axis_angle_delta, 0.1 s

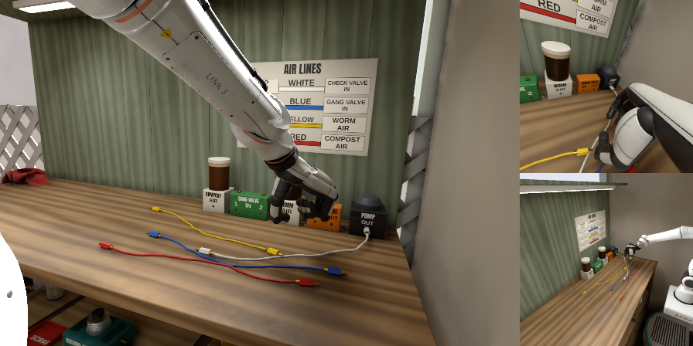R 620 -88 94, 24 17 -95, 69 -72 4, 18, tips 24 39 155, 24 94 157, 9 62 106, -14 57 94, -30 55 84. Base. Camera 1 -210 329, 93 32 -19, 34 -94 4

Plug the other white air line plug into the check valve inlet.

position: -2.0 3.6 0.0; rotation: 0.10 -0.06 0.99 9.6; gripper: 1.8; thumb: 0.0 0.0 0.0; index: 0.0 0.0 0.0; middle: 0.0 0.0 0.0; ring: 0.0 0.0 0.0; little: 0.0 0.0 0.0
base: 0.0 0.0 0.0
